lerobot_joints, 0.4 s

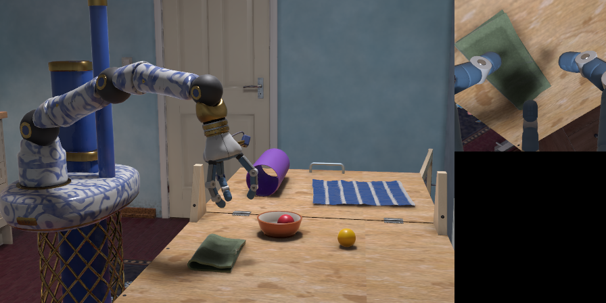R joints -71 61 -17 37 19 70 29, 334 642 134, 6 24 -97, 85 49 18, 65, tips 0 -41 147, 35 20 147, -35 20 147. Torso joints 526. Camera 1616 922 484, -96 -22 -18, -22 98 -2
{"j1.pos": -71.5, "j2.pos": 60.9, "j3.pos": -17.4, "j4.pos": 36.9, "j5.pos": 19.2, "j6.pos": 69.6, "j7.pos": 29.0, "grip.pos": 46, "thumb_x.pos": 0.0, "thumb_y.pos": -40.6, "thumb_z.pos": 146.6, "index_x.pos": 34.7, "index_y.pos": 20.2, "index_z.pos": 146.6, "middle_x.pos": -35.0, "middle_y.pos": 20.3, "middle_z.pos": 146.6, "t1.pos": 525.6}

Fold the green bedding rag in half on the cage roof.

{"j1.pos": -75.7, "j2.pos": 57.7, "j3.pos": -18.6, "j4.pos": 37.0, "j5.pos": 17.3, "j6.pos": 70.0, "j7.pos": 32.9, "grip.pos": 46, "thumb_x.pos": 0.0, "thumb_y.pos": -41.2, "thumb_z.pos": 146.6, "index_x.pos": 35.0, "index_y.pos": 20.6, "index_z.pos": 146.5, "middle_x.pos": -34.5, "middle_y.pos": 20.2, "middle_z.pos": 146.5, "t1.pos": 525.5}
